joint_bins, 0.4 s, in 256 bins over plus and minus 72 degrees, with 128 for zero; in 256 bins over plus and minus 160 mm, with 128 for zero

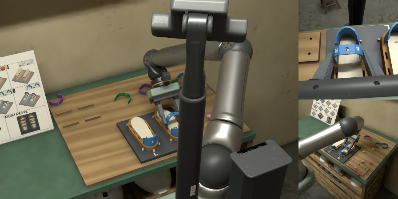R joints 45 64 58 92 141 -100 -153, 445 -85 75, -70 0 -71, 0 100 1, 55. Torso joints 542. Base. Camera -688 532 1141, 72 -33 -61, -42 -91 -1

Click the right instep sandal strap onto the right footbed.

127 131 127 127 126 130 128 104 128 128 128 128
